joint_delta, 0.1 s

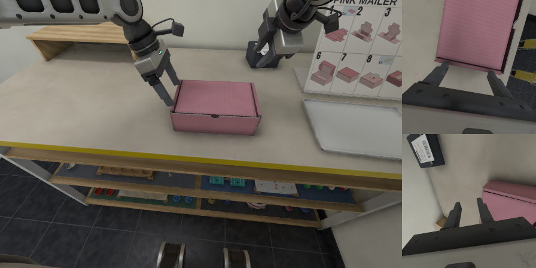R joints 125 30 -124 92 -83 48 -45, 582 -115 168, 53 18 -83, -80 -21 -56, 37. L joints 109 36 -113 84 122 -66 -51, 510 124 90, 0 -35 -93, -100 -1 0, 90. Torso joints 355. Base. Head 5 50. Camera 116 6 373, 64 6 -77, 9 -100 0

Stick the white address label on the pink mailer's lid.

R471515494453453437468497 L495497495500495505502501 B500500500 E501499
